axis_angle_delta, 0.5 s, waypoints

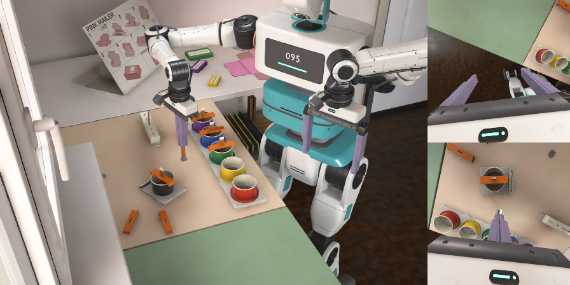R 375 -255 134, 1 -1 -100, -23 -97 1, 1. L 358 257 298, 0 0 -100, 0 -100 0, 128. Base. Camera 1322 710 1079, -61 -54 -58, -65 76 -3

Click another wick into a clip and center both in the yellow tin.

right position: -8.9 13.7 0.4; rotation: 0.02 0.02 -1.00 17.1; gripper: 0.0
left position: 0.0 0.0 0.0
base: 0.0 0.0 0.0
